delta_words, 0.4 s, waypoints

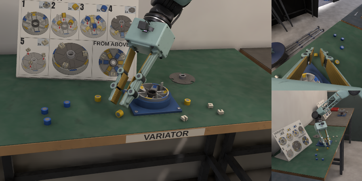R -8 468 830, -37 73 -58, -80 7 60, 29. Camera 529, 4 47 88, 100 -7 0

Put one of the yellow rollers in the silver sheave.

R right 4 up 7 near 7 tipaway 5 cw 27 tipright 17
